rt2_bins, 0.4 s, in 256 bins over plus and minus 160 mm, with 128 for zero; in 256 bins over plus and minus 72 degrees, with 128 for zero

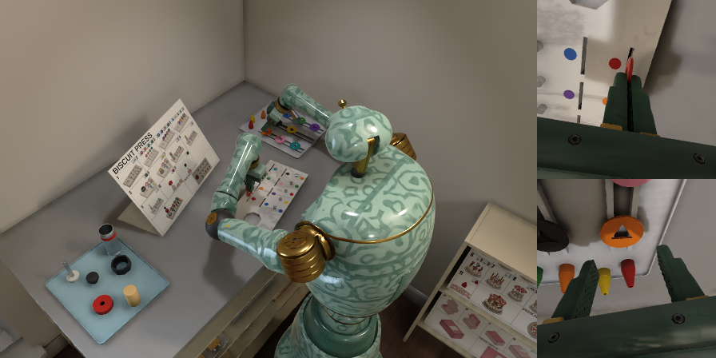R 671 -361 57, 47 16 -87, -30 95 1, 60. L 470 -20 82, -1 0 -100, 98 19 -1, 2. Base. Camera -213 740 1215, 42 -54 -73, -77 -64 2

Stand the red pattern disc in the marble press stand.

0 129 128 117 127 128 128 116 128 127 122 128 128 129 254 128 128 128
